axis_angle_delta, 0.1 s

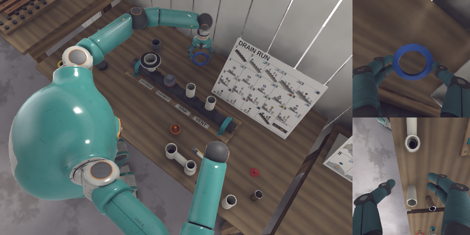R 442 -286 166, 1 0 -100, 86 51 1, 67, tips 0 -43 145, 12 42 146, -12 41 146. L 654 325 58, 0 -1 -100, 87 -49 0, 80, tips 0 52 146, 12 -45 147, -12 -45 147. Base. Camera 250 -474 1101, 15 43 -89, 95 -32 1

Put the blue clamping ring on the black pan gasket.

right position: 0.0 0.0 0.0; gripper: 6.8; thumb: 0.0 0.0 0.0; index: 0.0 0.1 0.0; middle: 0.0 0.0 0.0
left position: 0.0 0.0 6.1; rotation: -0.43 0.82 0.39 0.1; gripper: 6.6; thumb: 0.0 -1.2 0.0; index: 0.0 0.9 0.0; middle: 0.0 0.9 0.0
base: 0.0 0.0 0.0
